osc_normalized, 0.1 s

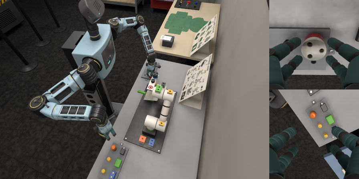R 220 -460 1075, 0 0 -100, 76 -64 0, 58, tips 18 -37 131, 19 37 131, -19 37 131, -19 -37 131. L 366 281 799, 0 0 -100, -16 -99 0, 43, tips 19 30 131, 19 -30 131, -19 -30 131, -19 30 131. Base. Camera 486 -736 1896, -17 58 -80, 98 21 -6

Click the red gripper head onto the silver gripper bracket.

[0.000, 0.000, 0.000, 0.000, 0.000, 0.000, -0.04, 0.000, 0.000, 0.000, 0.000, 0.000, 0.000, 0.000, 0.000, 0.000, 0.000, 0.000, 0.000, -0.002, -0.001, -0.007, 0.000, 0.000, 0.000, 0.23, 0.000, 0.000, 0.000, 0.000, 0.000, 0.000, 0.000, 0.000, 0.000, 0.000, 0.000, 0.000, 0.000, 0.000, 0.000]
